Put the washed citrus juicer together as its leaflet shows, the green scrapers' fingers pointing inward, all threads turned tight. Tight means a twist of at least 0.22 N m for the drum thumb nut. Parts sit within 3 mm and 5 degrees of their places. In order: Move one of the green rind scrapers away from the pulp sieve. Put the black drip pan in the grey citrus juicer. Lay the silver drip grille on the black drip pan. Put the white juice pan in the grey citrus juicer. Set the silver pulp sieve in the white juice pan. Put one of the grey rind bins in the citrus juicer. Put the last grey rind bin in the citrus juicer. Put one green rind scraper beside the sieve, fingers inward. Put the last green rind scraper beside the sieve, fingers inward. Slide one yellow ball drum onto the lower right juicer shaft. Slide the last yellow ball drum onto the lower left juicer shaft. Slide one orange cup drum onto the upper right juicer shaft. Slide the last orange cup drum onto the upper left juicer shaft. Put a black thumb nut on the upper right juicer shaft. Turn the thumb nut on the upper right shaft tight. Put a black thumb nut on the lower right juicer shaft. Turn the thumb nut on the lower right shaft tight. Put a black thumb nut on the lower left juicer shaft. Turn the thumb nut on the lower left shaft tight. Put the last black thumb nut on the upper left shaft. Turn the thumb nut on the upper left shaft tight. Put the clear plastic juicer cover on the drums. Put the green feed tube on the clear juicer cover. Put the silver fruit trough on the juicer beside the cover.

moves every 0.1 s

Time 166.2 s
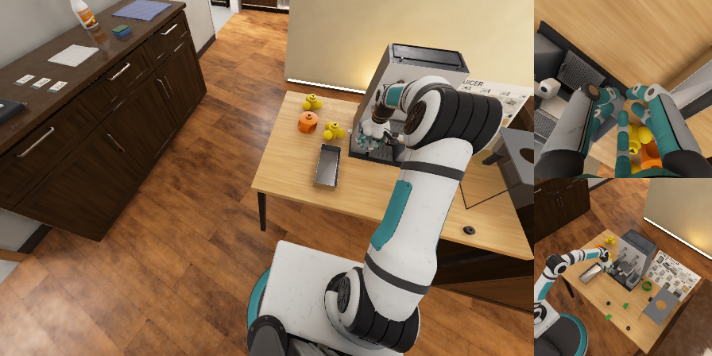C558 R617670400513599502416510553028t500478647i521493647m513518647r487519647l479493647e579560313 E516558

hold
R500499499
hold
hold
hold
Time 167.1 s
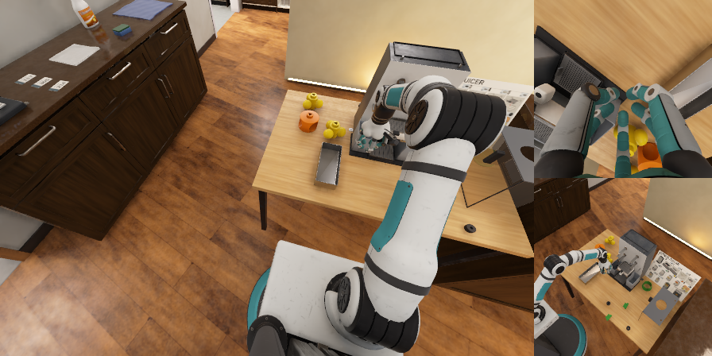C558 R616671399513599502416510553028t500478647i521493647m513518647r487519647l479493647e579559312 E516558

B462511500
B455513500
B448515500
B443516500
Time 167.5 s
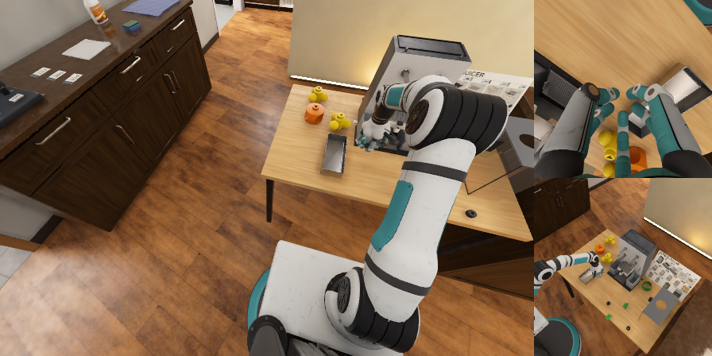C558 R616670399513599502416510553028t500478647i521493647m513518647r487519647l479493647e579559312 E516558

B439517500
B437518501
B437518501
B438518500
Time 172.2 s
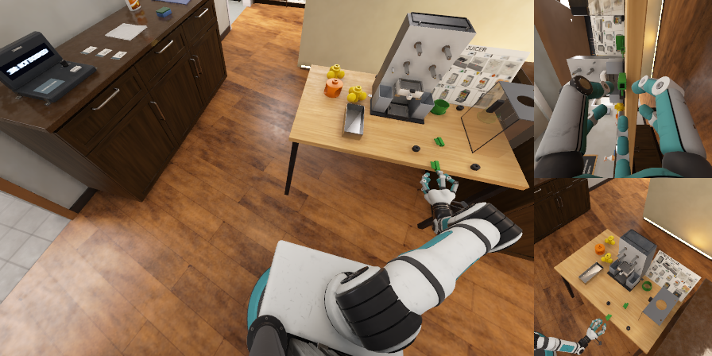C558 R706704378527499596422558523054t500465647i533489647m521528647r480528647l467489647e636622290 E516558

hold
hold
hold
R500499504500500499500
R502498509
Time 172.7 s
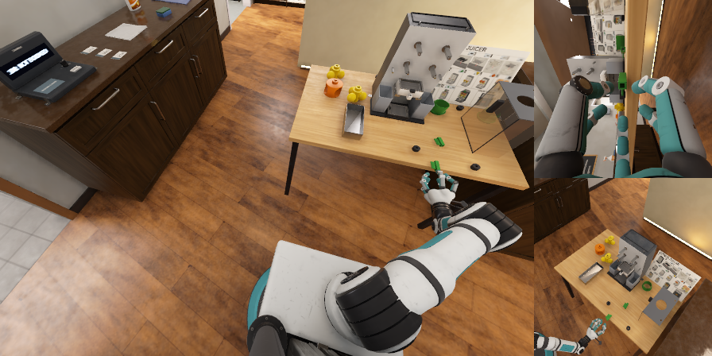C558 R706704379527499596422559523054t500465647i533489647m521528647r480528647l467489647e636622291 E516558

R503498514
R504498517
R504498518
R504497516
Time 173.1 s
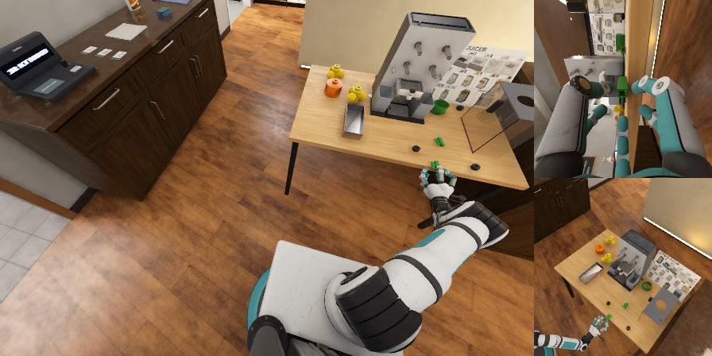C558 R708703386527499596422559522054t500465647i533489647m521528647r480528647l467489647e634626293 E516558

R502498511
R501499507
R500498503
hold
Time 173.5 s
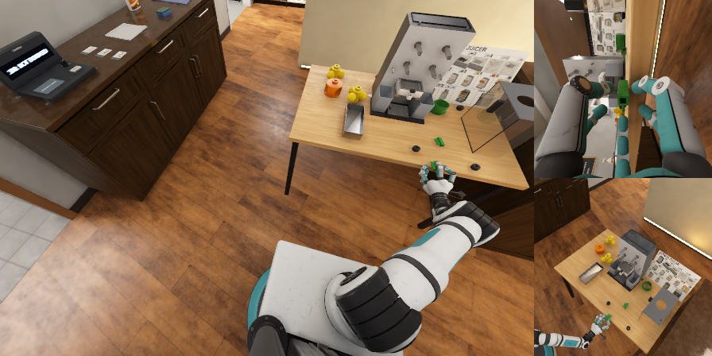C558 R709703390527499596422559523054t500465647i533489647m521528647r480528647l467489647e633629294 E516558

hold
Rt500504500i497501500m498497500r503496500l504501500
Rt500505500i495502500m497495500r504495500l505502500
Rt500505500l505502500
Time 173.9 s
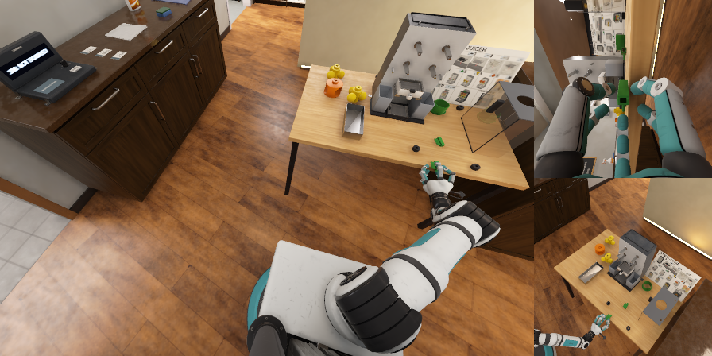C558 R709703390527499596422559523046t500469647i530490647m519526647r482525647l470490647e633628295 E516558

Rt500505500i495502500m497495500r504495500l505502500
Rt500505500i495502500m496495500r504495500l505502500
Rt500505500i495501500r504495500l505502500
Rt500505500i495501500m496495500r504495500l506502500
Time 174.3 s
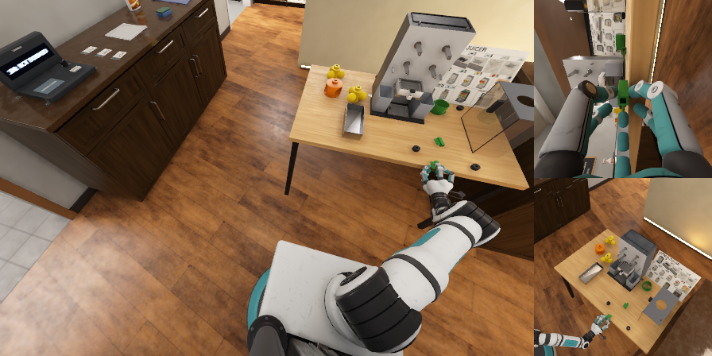C558 R709703390527499596422559523034t500475647i525492647m515521647r486519647l476492647e633628295 E516558

Rt500505500i495501500m496495500r504495500l506502500
Rt500499500i500500499m496495500r504495500l506502500
Rt500499499i500499499m496495499r504494499l506502499
Rm496495499r501498499l506502499
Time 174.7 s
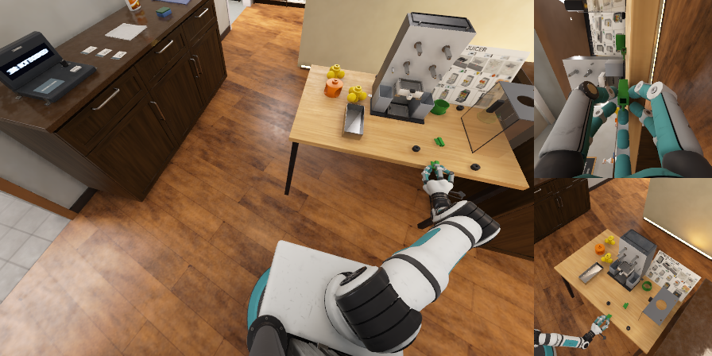C558 R709703390527499596422559523025t500475647i525492647m511515647r490514648l483495647e633628295 E516558

Rm496495500l506502500
Rm497496500
Rm497496500l505501500
Rm497495499l506502499
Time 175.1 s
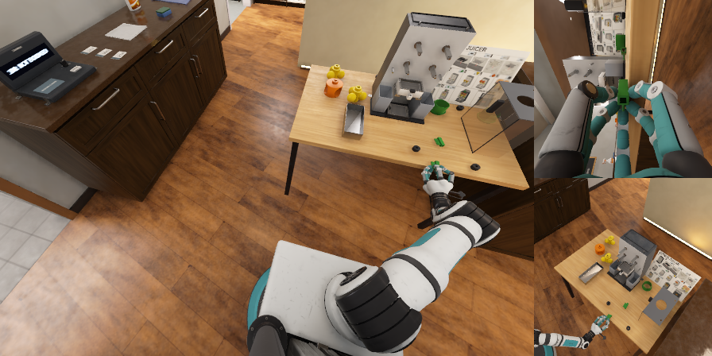C558 R709703390527499596422559523021t500475646i525492647m508511647r490515647l487496647e633628295 E516558

Rm497495500l506502500
Rm497496500l505502500
Rm497496502l506502502
Rt500503499i495501498m496495496r504495497l506502496
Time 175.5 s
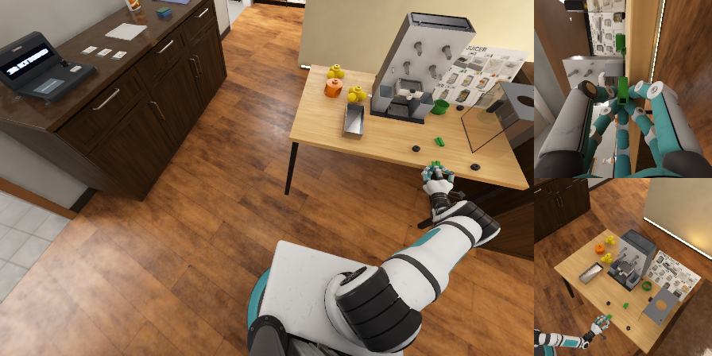C558 R709703390527499596422559523019t500475646i525492647m506507648r489515647l491497649e633628295 E516558

Rt500508497i489503495m493491491r507490494l512504490
Rt500511495i485505493m490487487r509487491l516506485
Ri487503494r507490494
Ri489500495m488490490l513509489
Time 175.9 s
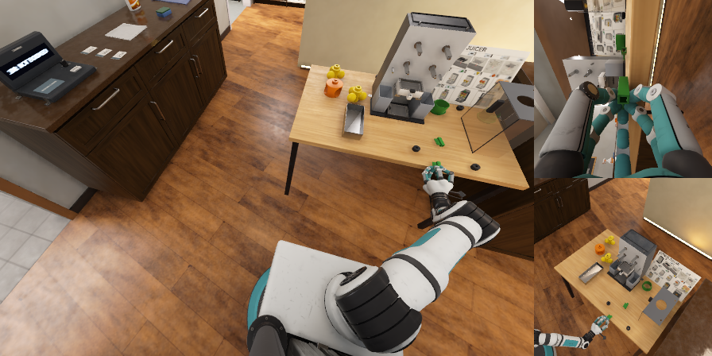C558 R709703390527499596422559523012t500478645i520496644m506504646r493510644l495495646e633628295 E516558

Rt500504498i495496498m490495493r503496498l508508493
Ri495496499l508509493
Ri495495499
Rm490494494l509509493
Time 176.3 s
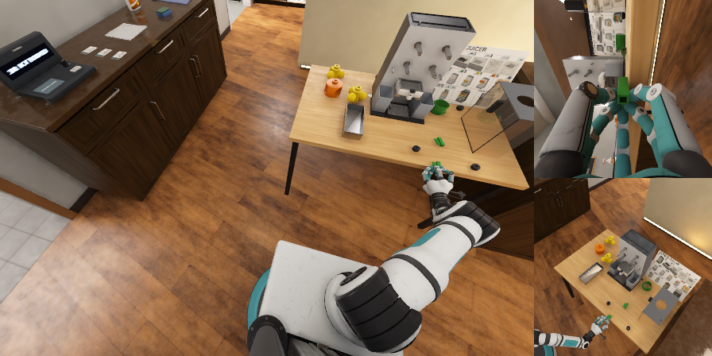C558 R709703390527499596422559523013t500478645i521495645m506505645r492511645l494496646e633628295 E516558

R499497499
R499495498i493495498r503496498l509510493
R498491496
R498487494
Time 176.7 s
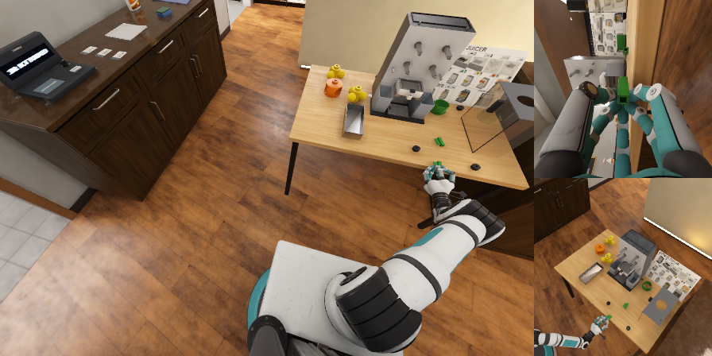C558 R709701389527499596422559523013t500478645i521495645m506505646r492511645l494496646e633626294 E516558

R497485491i494494498m489495493
R496483488
R496484487
R496487489l509511492
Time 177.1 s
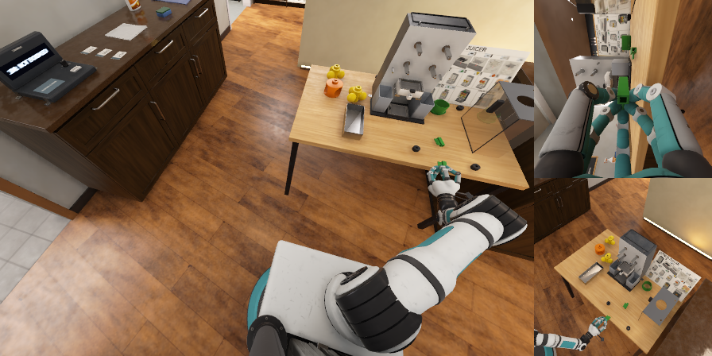C558 R707695384527499596422559523013t500478645i521495645m506505646r492511645l494496646e635616293 E516558

R496491493
R498495497
hold
Rm488495493l509512492
hold
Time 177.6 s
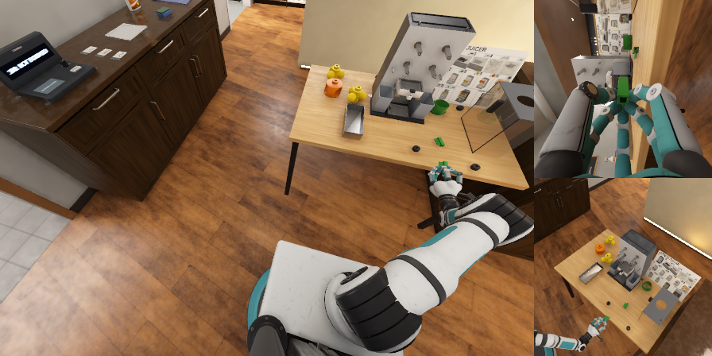C558 R707693383527499596422559523013t500478645i521495645m506505646r492511645l494497646e635613292 E516558

R497495503
R492489509500499500500
R486481518499498500500
R481473525499497500500
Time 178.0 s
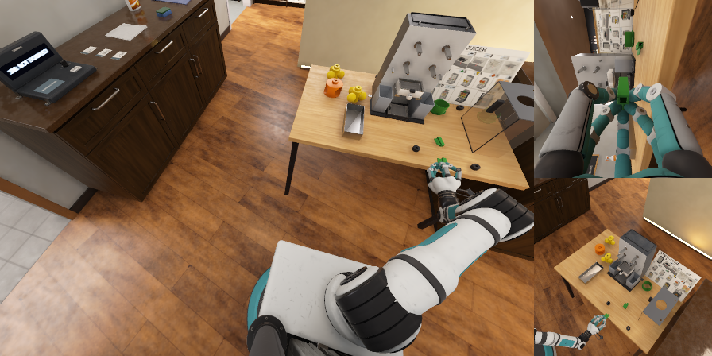C558 R704689387526500597422559521013t500478645i521495645m506505646r492511645l494497646e633609295 E516558

R475466531500497500500
R471462535500497500500
R469460536500497500500
R469459535500497501500
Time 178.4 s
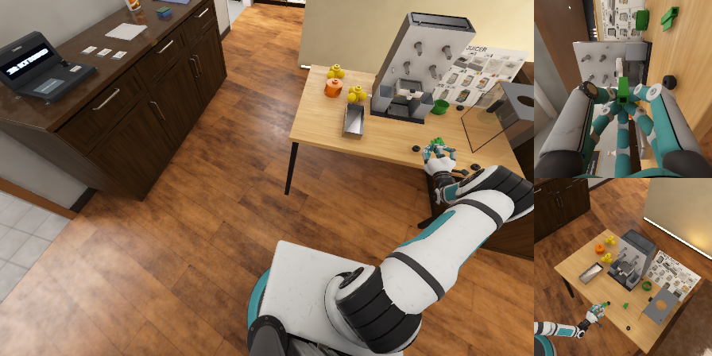C558 R692673402521500598421559517013t500478645i521495645m506505646r492511645l494497646e626595301 E516558

R470460533500497501500
R471463529
R476469523500499500500
R482477517500499500500
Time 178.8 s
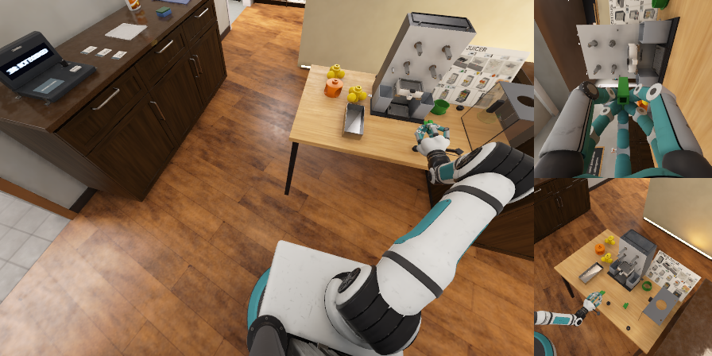C558 R680658415519500598420558515013t500478645i521495645m506505646r492511645l494497646e617583306 E516558

R490486510
R496494503
R499498500
hold
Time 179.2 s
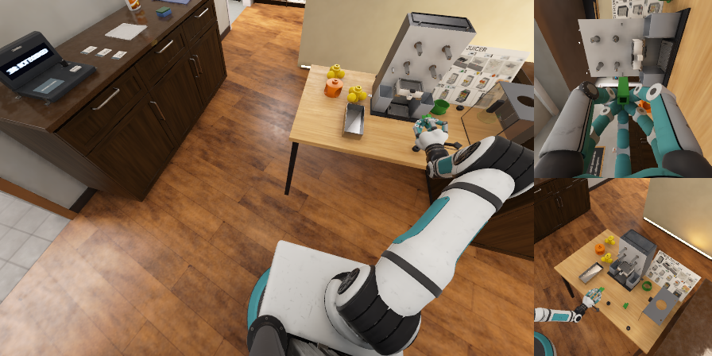C558 R677655418518500598420558515013t500478645i521495645m506505646r492511645l494497646e615581306 E516558

hold
B502499500
B508497500
B516494500
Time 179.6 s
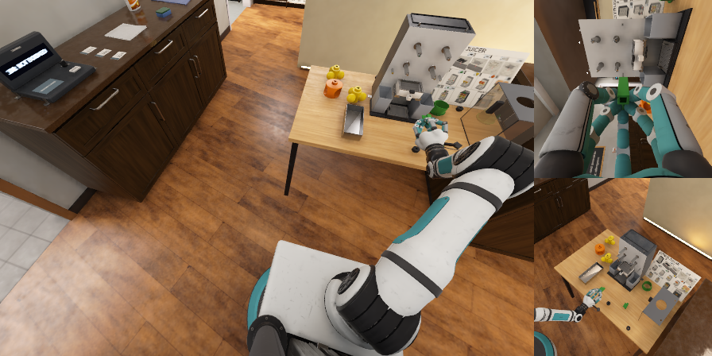C558 R678654419518500598420558515013t500478645i521495645m506505646r492511645l494497646e615581306 E516558

B524491500
B531488500
B537486500
R500499499 B542484500
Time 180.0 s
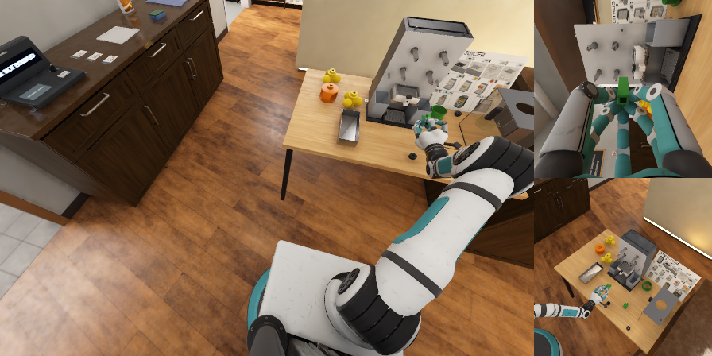C558 R677655418518500598420558515013t500478645i521495645m506505646r492511645l494497646e614582305 E516558

B545482499
B548481499
Rt501505497m488495493 B549481500
B549481500
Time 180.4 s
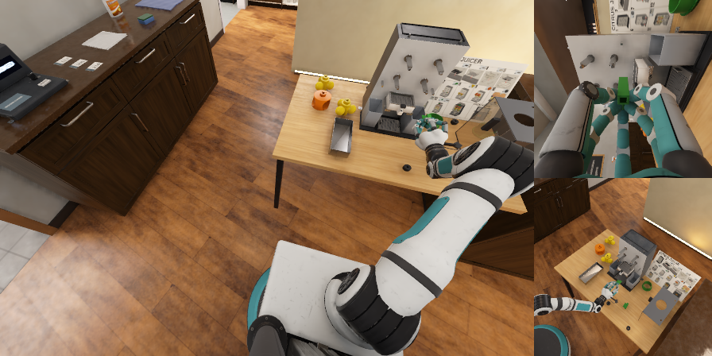C558 R677655418518500598420558515013t500478645i521495645m506505646r492511645l494497646e613581304 E516558

B547482500
B544483500
B539485500
B533487500
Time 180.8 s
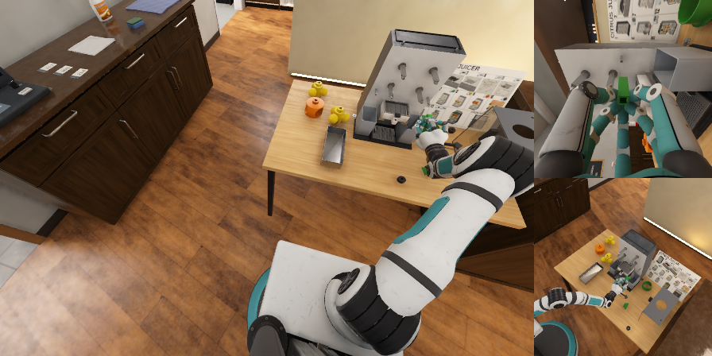C558 R677655418518500598420558515013t500478644i521495645m506506646r492511645l494497646e613581304 E516558

B527490500
B519493500
B511496500
hold
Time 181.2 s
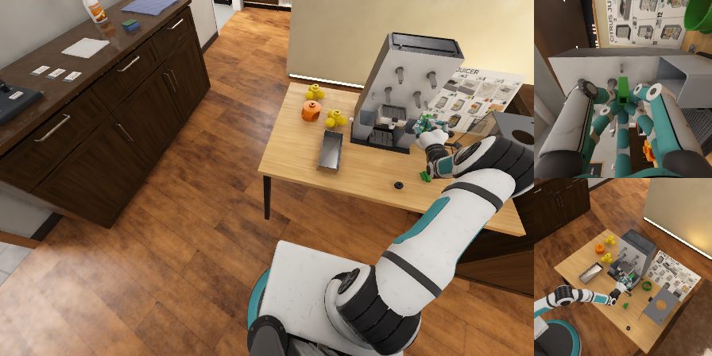C558 R677655418518500598420558515013t500478644i521495645m506506646r492511645l494497646e614581306 E516558

hold
hold
hold
R500499502
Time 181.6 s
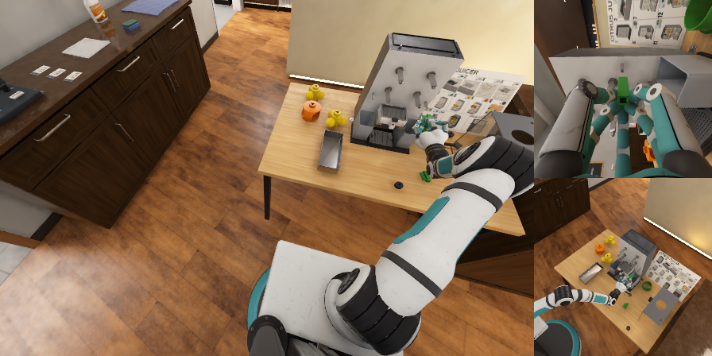C558 R677654418518500598420558515013t500478644i521495645m506506646r492511645l494497646e615581306 E516558

R500498503
R501498506
R502499509501500500500
R502499512
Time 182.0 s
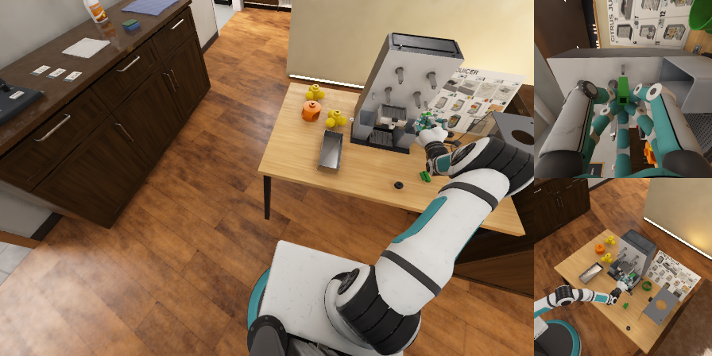C558 R678654421518499598420558515013t500478644i521495645m506506646r492511645l494497646e615583308 E516558

R502499512
R502498510
R502498506
R501498503
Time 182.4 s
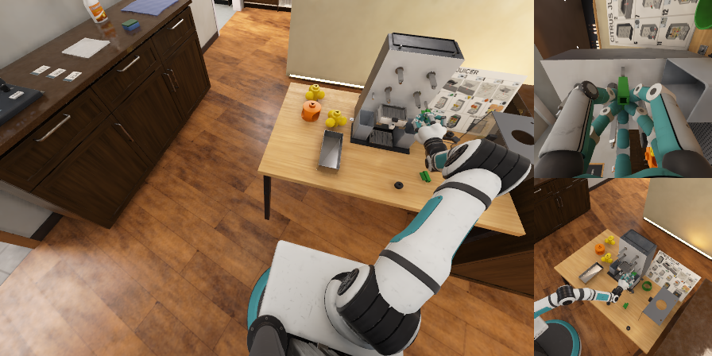C558 R679654426518499598420558515013t500478644i521495645m506506646r492511645l494497646e615586309 E516558

hold
hold
hold
Rt501505498i493494498m487495493r502496498l509511492
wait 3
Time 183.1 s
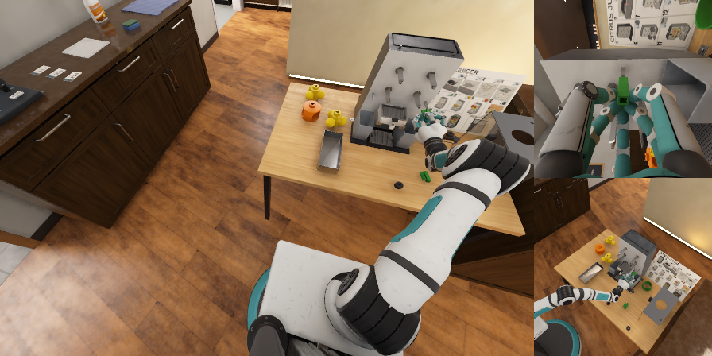C558 R679654426518499598420558515013t500478645i521496645m505506646r492512645l493497646e615587309 E516558

hold
R500499498
hold
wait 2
R500498501
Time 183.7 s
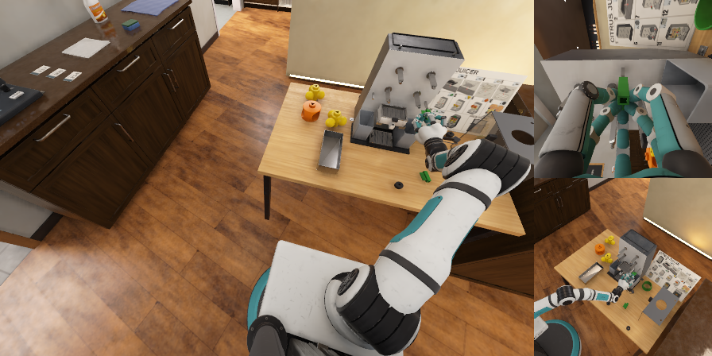C558 R679654426518499598420558515013t500478645i521496645m505506646r492512645l493497646e615587309 E516558

R500498503
R500499504
R501498505499500501500
R501498506
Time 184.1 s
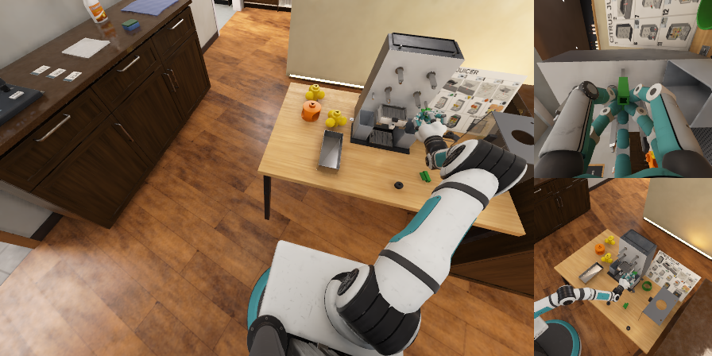C558 R680654428518500598419557515013t500478645i521496645m505506646r492512645l493497646e615588310 E516558

R500498506
R500499505
R501498504
R501498503
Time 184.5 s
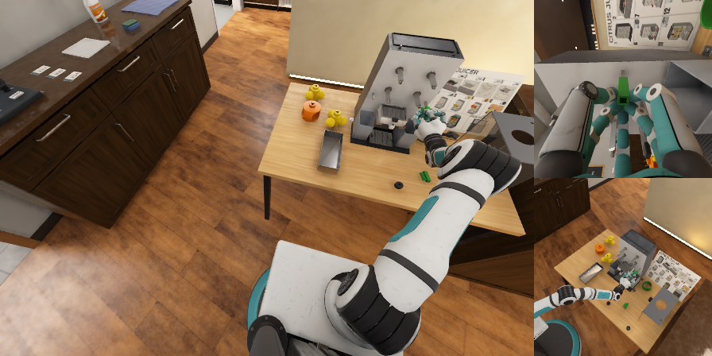C558 R681654431518500598419557515013t500478645i521496645m505506646r492512645l493497646e615589311 E516558

hold
R499499500
hold
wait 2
R501499501
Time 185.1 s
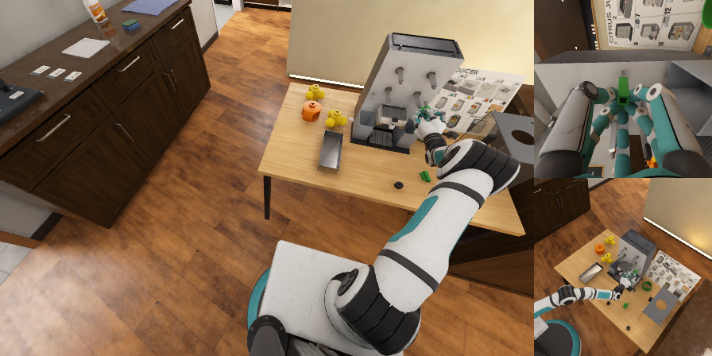C558 R681654431518500598419557515013t500478645i521496645m505506646r492512645l493497646e615590311 E516558

R501499504t501504498
R502499508
R503499511
R503499512
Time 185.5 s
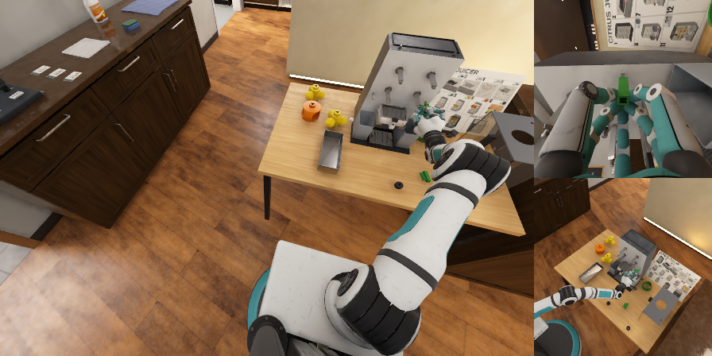C558 R682654436518500598419557514013t500478645i521496645m505506646r492512645l493497646e615593312 E516558

R503499512
R503498511501500501500
R503499509
R502498506500500501500
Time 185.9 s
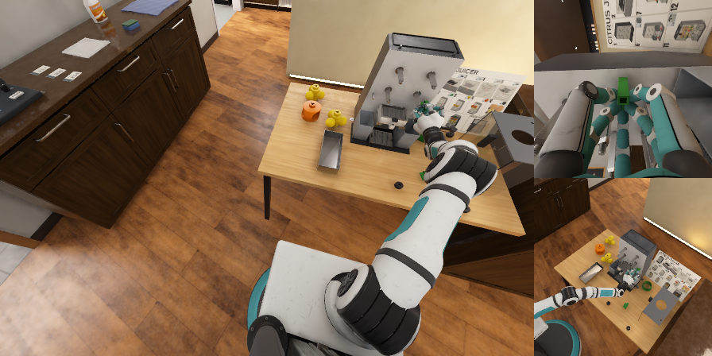C558 R684654441518500598418556515014t500478645i521496644m505506646r492512645l493497646e615599314 E516558

R501499503
R500499501
Rt501505498m487493492r504495497
Rt501506498i492493498m486492491r505494497l511512491
Rt501507497i490493496m485491489r506493495l513513489
Rt501506498i493499498m490492493r505494497l511508492
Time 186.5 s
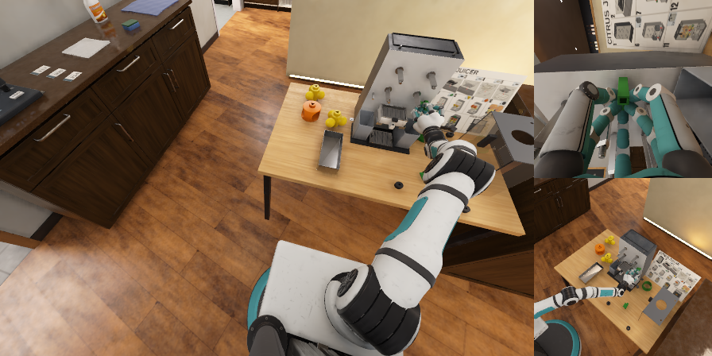C558 R684654441518500598418556515013t500478645i520496644m505506646r492512645l493497646e615600315 E516558

Rt500502499i497498499m496498498r501498499l504503498
Rt500499500i501500500m500501500r499500500l499500500
Ri501499500m500501500r499501500
Rt500499500l499500500
Rt500498500i501498500m500501500r499501500l499500500
Rt500496500i503497500m501503500r498503500l497500500
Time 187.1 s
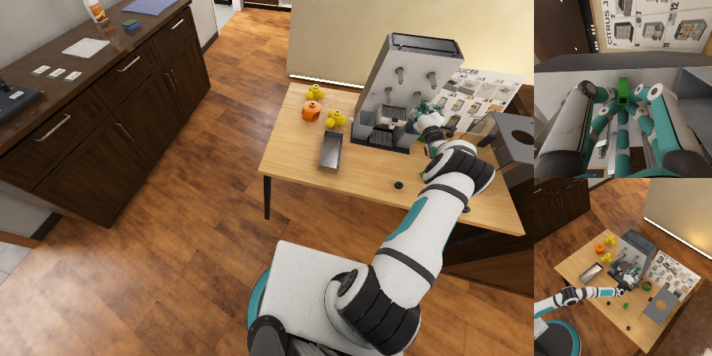C558 R684654441518500598418556515017t500476645i522496644m507507646r490513646l492496646e615600315 E516558

Rt500491500i508495501m505509499r495508500l490498499
Rt500485501i514492502m509514500r492512501l483496500
Rt500486502i511494502m511516501r492511501l482495501
Rt500494501i506497501m509513501l484495501
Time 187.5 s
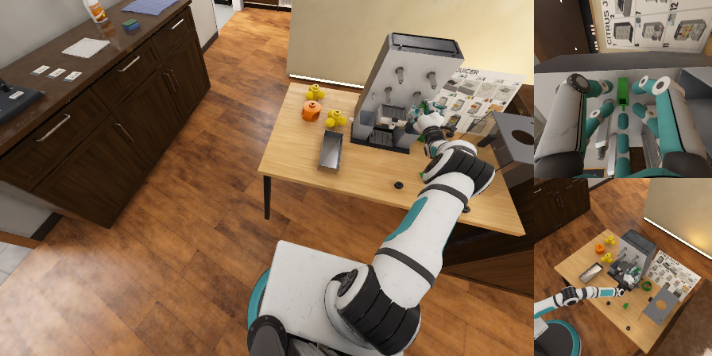C558 R684654441518500598418556515043t500463646i533490646m514519646r484523646l478493646e615600315 E516558

Rt500501501i501500501
Ri499500500
Rt500503500i498501500r499501500
Rt500503500i497501500
Rt500503500
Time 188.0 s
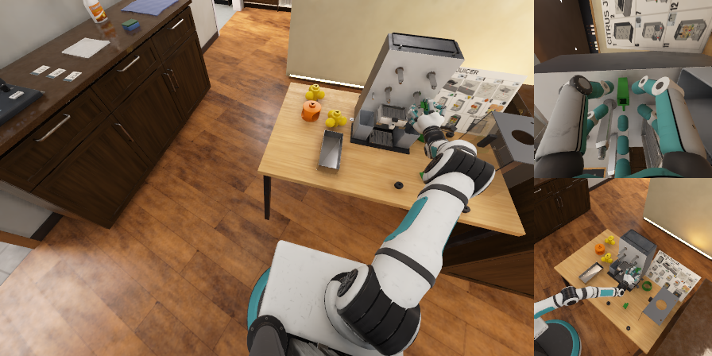C558 R684654441518500598418556515051t500465647i533490647m519526646r481527647l469490646e615600315 E516558

hold
Rt500499500i502499500m502503500r498502500l498499500
R499499496t500497500i504499500m503504500r498503500l496499500
R497499491m502503500r498503500
R495498485t500498500i502499500
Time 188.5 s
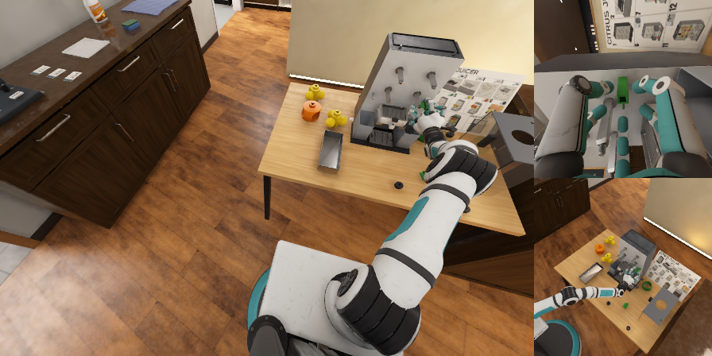C558 R683654440518500598418556515056t500464647i535489647m521529646r479529647l466489646e615598314 E516558

R494498480500500501500
R495500474498502502500
R496504468495504504500
R499509465491507506500
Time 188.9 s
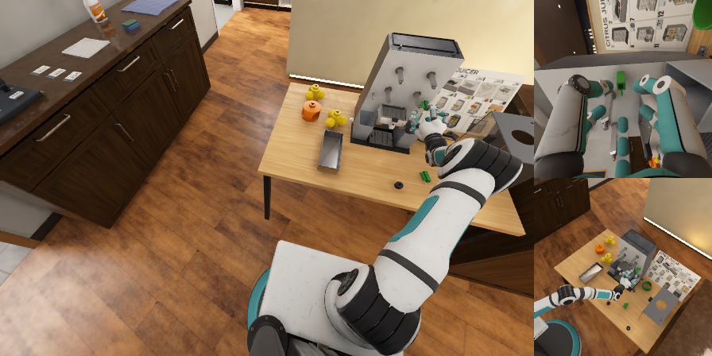C558 R681655428521504598417553516058t500463647i535489647m522530646r478530647l465489646e614587310 E516558

R503515464488511509500
R507522463485514512500
R509528462482517513500
R511530461480518513500
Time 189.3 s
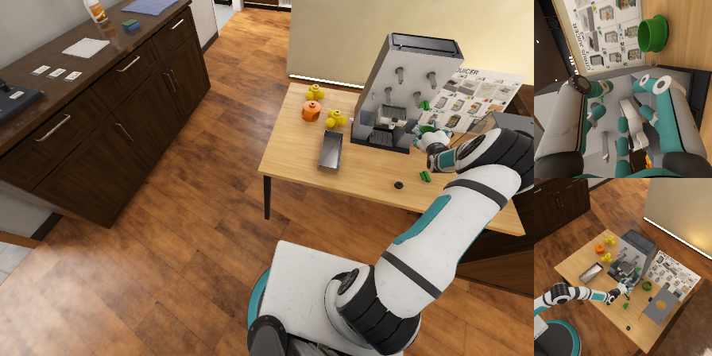C558 R685665412538530588413543523058t500463647i535489647m522530646r478530647l465489646e611574305 E516558

R511530461480518514500
R509528462482517513500
R507524466484515512500
R505518474488511510500
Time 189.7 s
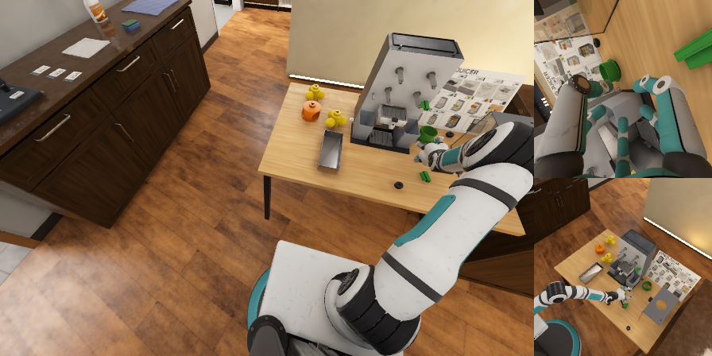C558 R689679395548559565412533534058t500463647i535489647m522530646r478530647l465489646e609569303 E516558

R503512482492507507500
R501505490495504504500
hold
R500499500
